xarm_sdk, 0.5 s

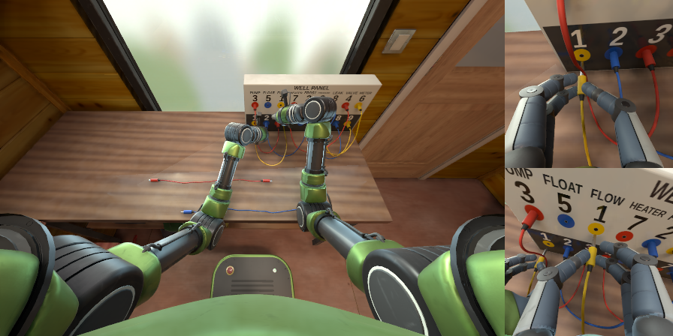R 693 -122 178, 83 4 -56, 21 -94 25, 9, tips 0 -6 145, 12 24 147, -12 15 148. L 690 -23 71, 77 0 -63, -9 -99 -11, 4, tips 0 -2 143, 12 -25 146, -12 -21 150. Base. Head 0 56. Camera 105 0 638, 55 0 -83, 0 -100 0
right.set_servo_cartesian([692.6, -122.4, 178.0, 155.8, -52.1, 32.3])
right.set_gripper_position(59)
right.move_thumb(0.0, -6.5, 145.4)
right.move_index(11.5, 24.3, 146.7)
right.move_middle(-11.5, 14.5, 147.7)
left.set_servo_cartesian([690.3, -22.7, 70.8, -169.8, -49.9, -13.2])
left.set_gripper_position(27)
left.move_thumb(0.0, -1.7, 142.5)
left.move_index(11.5, -24.5, 146.3)
left.move_middle(-11.5, -21.0, 149.6)
base.move(0.0, 0.0, 0.0)
head.move(0.1, 56.2)

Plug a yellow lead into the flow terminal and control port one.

right.set_servo_cartesian([710.3, -122.3, 175.1, 155.9, -52.1, 31.7])
right.set_gripper_position(0)
right.move_thumb(0.0, 5.7, 140.0)
right.move_index(11.5, 24.4, 146.7)
right.move_middle(-11.5, -7.5, 138.0)
left.set_servo_cartesian([707.1, -22.6, 70.5, -170.0, -48.9, -11.6])
left.set_gripper_position(0)
left.move_thumb(0.0, -15.8, 134.4)
left.move_index(11.5, -24.6, 146.3)
left.move_middle(-11.5, 10.3, 135.9)
